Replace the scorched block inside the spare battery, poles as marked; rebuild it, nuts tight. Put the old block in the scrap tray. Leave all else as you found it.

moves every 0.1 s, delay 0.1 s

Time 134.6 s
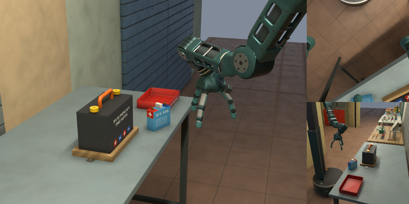C520 R546631572500600500400500498148t500416653i573542653m427542653e566569518

hold
B500500498
B500500492
B500500484
B500500475
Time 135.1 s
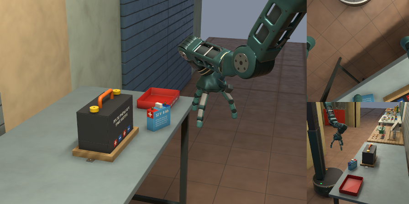C520 R548631573500600500400500500148t500416653i573542653m427542653e567569518

B500500467
R501500501 B501500460
B501500453
B500500447
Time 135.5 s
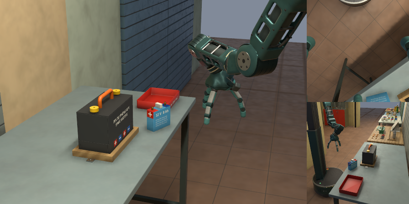C520 R559631580500600500401500512148t500416653i573542653m427542653e571569523

B500500440
B501500435
B501500429
B500500425
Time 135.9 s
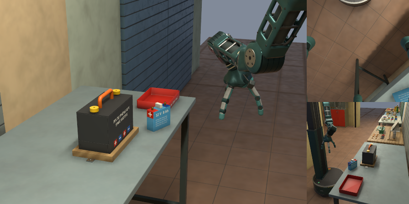C520 R577631588500600500405500530148t500416653i573542653m427542653e578569530

R500500500 B500500421
B501500419
B501500416
B501500415
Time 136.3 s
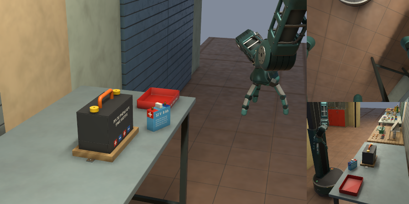C520 R603631592500600500414500552148t500416653i573542653m427542653e590569536

B501500414
B501500414
B500500415
B500500417
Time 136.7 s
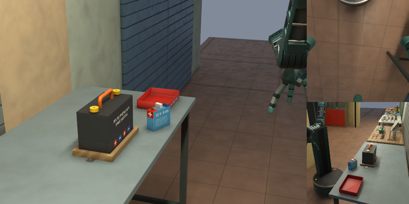C520 R630631591500600500430500572148t500416653i573542653m427542653e603569539

B501500420
B501500423
B501500427
B500500431
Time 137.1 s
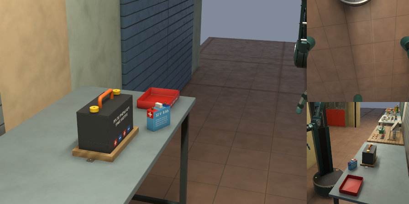C520 R653631583500600500448500586148t500416653i573542653m427542653e616569539

B500500437
B500500443
B501500450
B501500456
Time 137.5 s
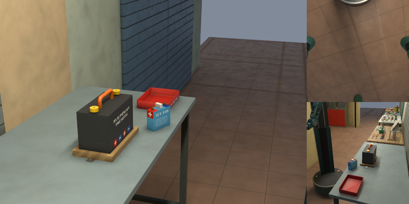C520 R669631574500600500464500593148t500416653i573542653m427542653e625569537

B500500464
B500500472
R499500500 B500500479
B500500487
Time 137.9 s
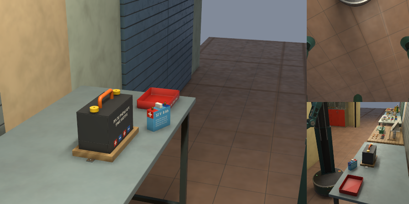C520 R677631568500600500472500596148t500416653i573542653m427542653e629569535

B501500495
B506500503
R499500501 B514500509
R499500502 B523500515
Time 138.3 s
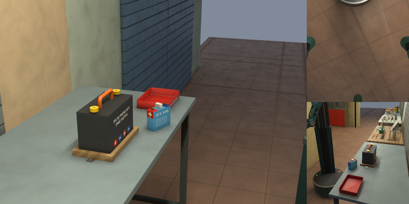C520 R676631570500600500472500596148t500416653i573542653m427542653e628569538

B533501520
B542501525
B550501528
B556501531
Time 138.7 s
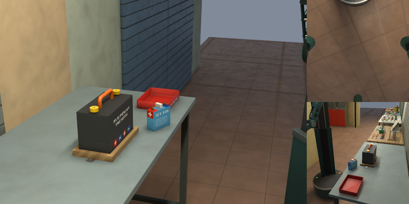C520 R665631591500600500466500594148t500416653i573542653m427542653e620569555

B561502536
R499500501 B565502539
R498500501 B568503540
B570503540
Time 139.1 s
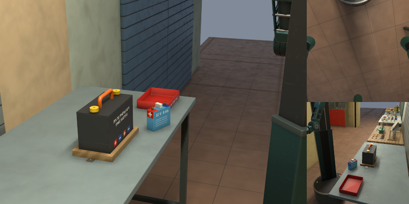C520 R644631623500600500455500590148t500416653i573542653m427542653e603569582

B571503540
B570503539
B569503539
B565502536
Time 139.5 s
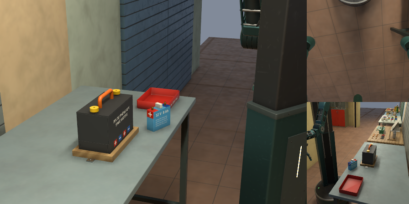C520 R617631655500600500445500583148t500416653i573542653m427542653e582569608

B560502533
B553502531
B547502528
B540501522
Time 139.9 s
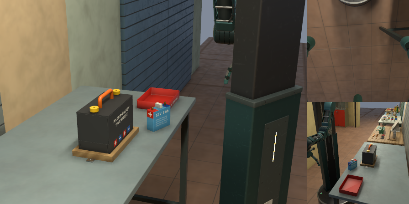C520 R593631677500600500437500578148t500416653i573542653m427542653e563569628

B531501516
R502499498 B521501511
B511500507
hold
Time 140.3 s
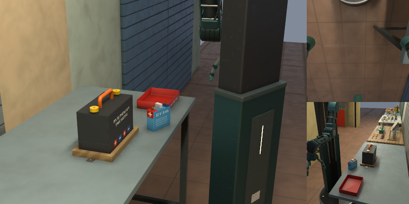C520 R583631686500600500434501576148t500416653i573542653m427542653e554569635

hold
hold
hold
hold
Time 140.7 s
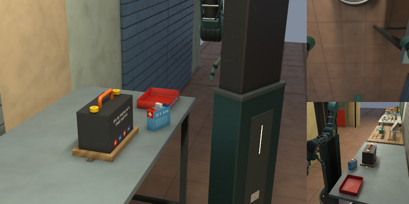C520 R584631685500600500434500576148t500416653i573542653m427542653e554569635

R495497510504500499500t500502500i498499500m502499500 B500500500
R491492519509501497500t500508500i493496500m507496500
R486485528514502496500t500512500i490494500m510494500
R482481534517502496500t500511500i490495500m509495500
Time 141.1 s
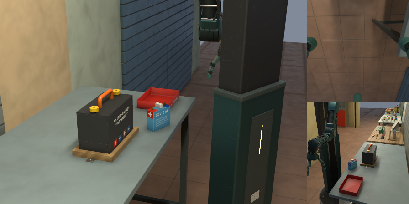C520 R581628692504599511435494576136t500424653i566538653m434538653e552569635

R481481532516502497500t500508500i491495500m509495500
R482483525513502499500t500505500i491495500m509495500
R484485521512502499500t500505500i491495500m509495500
R484484521512501500500t500506500i491495500m509495500
